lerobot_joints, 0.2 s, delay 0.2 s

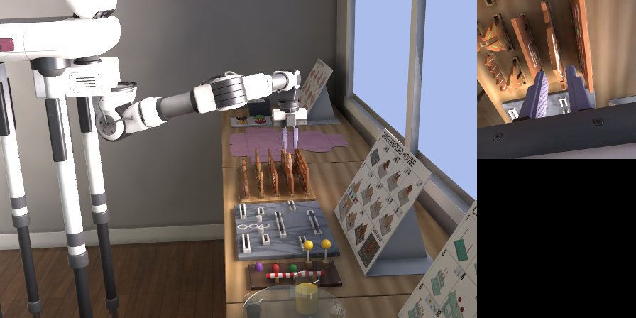R joints 24 105 -96 88 -74 84 -28, 767 200 967, 0 1 -100, 100 2 0, 24. Torso joints 641. Base. Camera 589 -1731 1529, 0 95 -30, 100 -1 -4
{"j1.pos": 23.5, "j2.pos": 105.3, "j3.pos": -95.9, "j4.pos": 88.0, "j5.pos": -74.4, "j6.pos": 84.5, "j7.pos": -28.3, "grip.pos": 22, "t1.pos": 640.7, "forward.pos": 0.0, "left.pos": 0.0, "turn_left.pos": 0.0}

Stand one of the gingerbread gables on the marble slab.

{"j1.pos": 23.1, "j2.pos": 100.8, "j3.pos": -100.3, "j4.pos": 89.4, "j5.pos": -78.9, "j6.pos": 79.6, "j7.pos": -27.0, "grip.pos": 22, "t1.pos": 640.7, "forward.pos": 0.0, "left.pos": 0.1, "turn_left.pos": 0.0}
